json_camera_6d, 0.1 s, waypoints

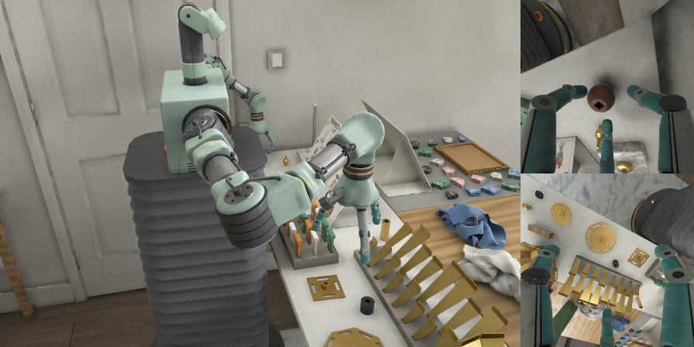R 201 131 982, 3 87 49, -14 -48 87, 142, tips 0 -82 147, 71 41 147, -71 41 147. L -2 -102 2065, 7 93 36, -36 -31 88, 66, tips 0 41 147, 35 -21 146, -35 -21 147. Base. Camera 969, -3 -87 -49
{"right": {"position": [0.201, 0.131, 0.982], "rotation": [-0.990, 0.091, -0.107, -0.138, -0.480, 0.867], "gripper": 0.142, "thumb": [0.000, -0.082, 0.147], "index": [0.071, 0.041, 0.147], "middle": [-0.071, 0.041, 0.147]}, "left": {"position": [-0.002, -0.102, 2.065], "rotation": [-0.932, 0.194, -0.308, -0.356, -0.314, 0.880], "gripper": 0.066, "thumb": [0.000, 0.041, 0.147], "index": [0.035, -0.021, 0.146], "middle": [-0.035, -0.021, 0.147]}, "base": [0.000, 0.000, 0.000]}

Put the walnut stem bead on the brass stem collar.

{"right": {"position": [0.202, 0.130, 0.982], "rotation": [-0.990, 0.088, -0.110, -0.138, -0.479, 0.867], "gripper": 0.142, "thumb": [0.000, -0.082, 0.147], "index": [0.071, 0.041, 0.147], "middle": [-0.071, 0.041, 0.147]}, "left": {"position": [0.001, -0.082, 2.076], "rotation": [-0.931, 0.196, -0.307, -0.357, -0.316, 0.879], "gripper": 0.066, "thumb": [0.000, 0.041, 0.146], "index": [0.036, -0.020, 0.146], "middle": [-0.035, -0.020, 0.146]}, "base": [0.000, 0.000, 0.000]}
